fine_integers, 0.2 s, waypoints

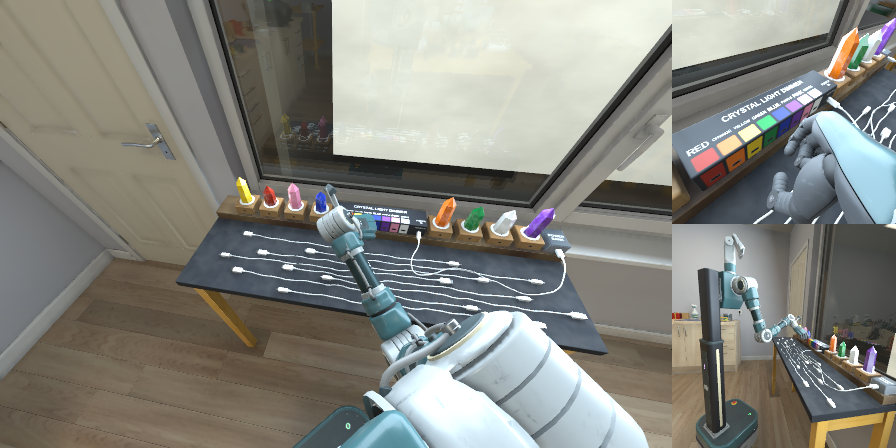R 502 -395 92, 43 -12 -90, -27 -96 0, 11, tips 17 28 107, 17 66 108, 6 43 74, -10 40 66, -22 39 60. Base. Head -35 48. Camera 117 -48 693, 55 -38 -75, -57 -82 0
50188,-39516,9220,29759,-4096,6991,1139,1748,2818,10660,1734,6579,10791,620,4335,7403,-971,4046,6578,-2170,3902,5962,0,0,0,-6084,8385

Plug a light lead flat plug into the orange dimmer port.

54184,-35351,9112,30313,-2057,7109,1187,1745,2792,10694,1710,6579,10781,658,4394,7345,-972,4045,6582,-2153,3904,5973,7,-9,0,-6083,8383
